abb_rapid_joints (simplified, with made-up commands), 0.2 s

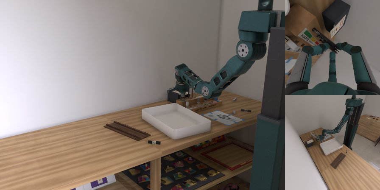R joints 3 37 74 -16 -95 45, 678 -161 140, 55 -70 -46, 28 -37 89, 21, tips 0 -19 153, 16 9 152, -16 9 153. Torso joints 667. Base. Camera -838 1275 747, 77 -56 -30, -58 -81 0
MoveAbsJ [3.0,37.0,73.6,-16.4,-94.8,45.3], v10, fine, tool0;
g_MoveTo 20.7;
Set_thumb [0.0,-19.2,152.7];
Set_index [16.1,9.3,152.4];
Set_middle [-15.8,9.1,152.8];
Set_torso [666.6];
Set_base [0.0,0.0,0.0];

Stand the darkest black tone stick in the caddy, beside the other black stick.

MoveAbsJ [-0.6,35.1,83.2,-21.8,-102.2,39.0], v300, fine, tool0;
g_MoveTo 23.5;
Set_thumb [0.0,-20.4,152.7];
Set_index [17.4,10.3,152.5];
Set_middle [-17.1,10.1,152.9];
